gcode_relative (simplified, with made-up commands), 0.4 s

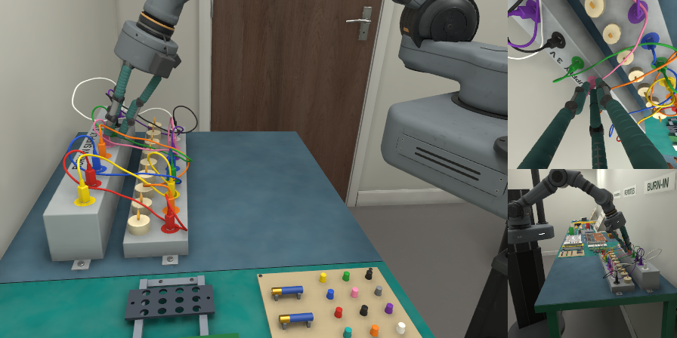R 541 466 120, 17 39 -91, -33 -85 -42, 21. Base. Camera -219 686 415, 72 -54 -44, -57 -82 6

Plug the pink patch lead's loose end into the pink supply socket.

G91 G1 X-3.8 Y-7.2 Z17.1 A0.0 B0.0 C0.0 S20.5
